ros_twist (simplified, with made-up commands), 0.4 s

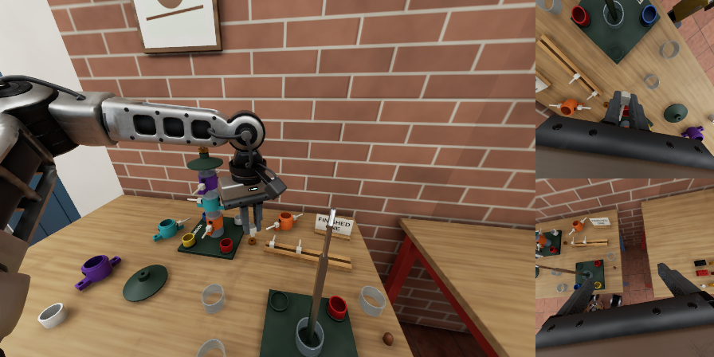R 339 -267 434, 54 20 -82, 34 -94 0, 110. L 396 192 234, 1 -1 -100, -72 69 -2, 15. Base. Camera 124 36 499, 83 36 -43, 40 -92 0

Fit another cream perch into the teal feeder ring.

right_twist: {linear: {x: 0.000, y: 0.000, z: 0.000}, angular: {x: 0.00, y: 0.00, z: 0.00}}
right_gripper: {position: 0.110}
left_twist: {linear: {x: -0.155, y: 0.205, z: 0.090}, angular: {x: 0.01, y: 0.01, z: 1.41}}
left_gripper: {position: 0.008}
cmd_vel: {linear: {x: 0.000, y: 0.000}, angular: {z: 0.000}}
